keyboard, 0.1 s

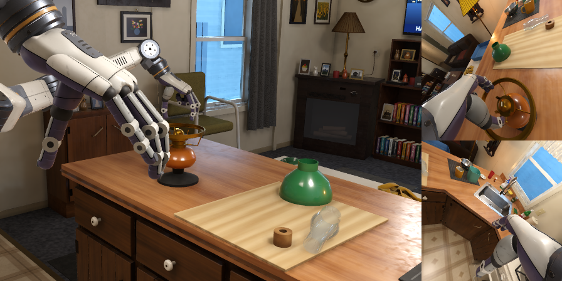R -110 155 506, 0 100 0, 100 0 -2, 96, tips 15 -12 123, 21 106 124, 4 106 125, -13 107 122, -28 104 102. L -91 323 1560, 0 100 0, -100 0 7, 70, tips 15 -4 125, 24 -89 126, 6 -90 126, -10 -40 66, -21 -39 59. Base. Camera 1449, 1 25 97, 100 -3 0

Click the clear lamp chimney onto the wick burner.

L> a11 s1 q1 B 4 4 -0.5
